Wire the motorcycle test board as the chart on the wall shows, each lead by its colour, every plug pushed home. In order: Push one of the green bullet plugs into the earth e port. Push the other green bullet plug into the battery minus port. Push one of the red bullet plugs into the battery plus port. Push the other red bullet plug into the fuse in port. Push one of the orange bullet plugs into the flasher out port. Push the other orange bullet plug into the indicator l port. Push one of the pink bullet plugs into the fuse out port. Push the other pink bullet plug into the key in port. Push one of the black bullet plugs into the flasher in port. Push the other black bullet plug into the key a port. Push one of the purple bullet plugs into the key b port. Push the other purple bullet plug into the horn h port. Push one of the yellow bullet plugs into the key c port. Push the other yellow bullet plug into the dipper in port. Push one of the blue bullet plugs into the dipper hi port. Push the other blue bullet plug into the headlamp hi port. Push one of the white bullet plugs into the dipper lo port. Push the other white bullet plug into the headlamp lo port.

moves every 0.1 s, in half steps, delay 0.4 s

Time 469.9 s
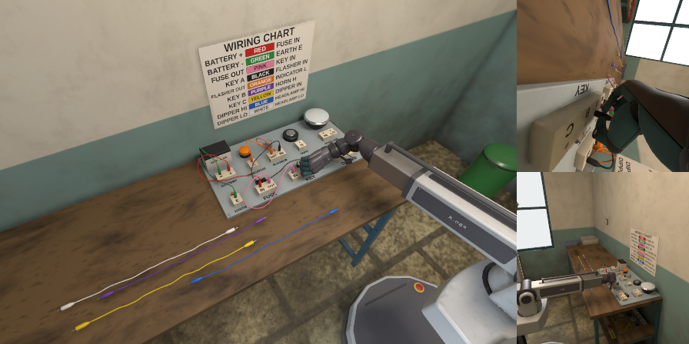C550 R539696425430556544448503414000t518534605i519560604m507533571r492530565l482531557e600662407

R524484487497500497500i500499500m500501503r499501503l500500505
R532458482496500493500m500501503r499501503
R534436480493500490500r500501503
R525428486493500490500m500501502r500501503l501501502
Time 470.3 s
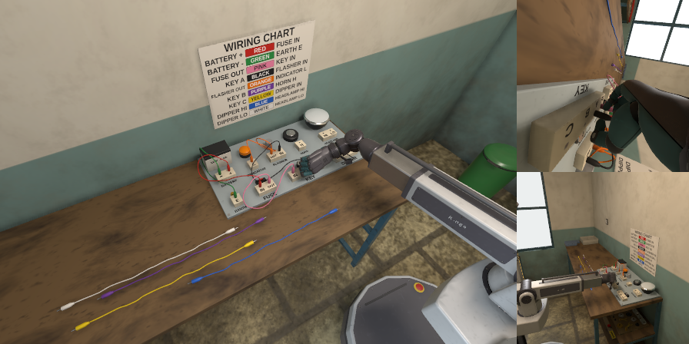C550 R539695425430556544448503414005t518530604i518566605m506535583r492530571l482531564e601662407

R516434493494500492500
R507458499r500500502
R503484503499500499500l500501501
hold
